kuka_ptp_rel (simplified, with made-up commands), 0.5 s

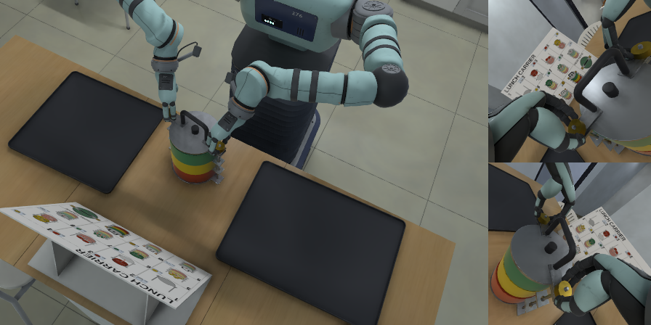R joints 109 78 -83 120 -122 67 -147, 540 -156 183, 0 0 -100, 92 40 0, 22, tips 13 23 104, 20 57 105, 5 58 105. L joints 117 47 -86 100 93 -76 89, 580 2 185, 0 0 -100, -95 32 0, 22, tips 12 -22 105, 21 -56 106, 5 -56 106. Torso joints 137. Base. Camera 1118 222 1125, -48 -13 -87, -40 91 8

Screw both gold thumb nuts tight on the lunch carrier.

R: PTP_REL {A1 3.52, A2 -4.40, A3 -2.28, A4 1.88, A5 -12.15, A6 14.92, A7 19.38}
R: GRIP(3.6)
R: SET_thumb({thumb_x 2.1, thumb_y 14.6, thumb_z -5.5})
R: SET_index({index_x -0.7, index_y -8.5, index_z -2.1})
R: SET_middle({middle_x -1.0, middle_y -8.2, middle_z -2.7})
L: GRIP(3.2)
L: SET_thumb({thumb_x 4.2, thumb_y -29.4, thumb_z -14.3})
L: SET_index({index_x -2.3, index_y 14.7, index_z -5.3})
L: SET_middle({middle_x -0.8, middle_y 13.7, middle_z -7.0})
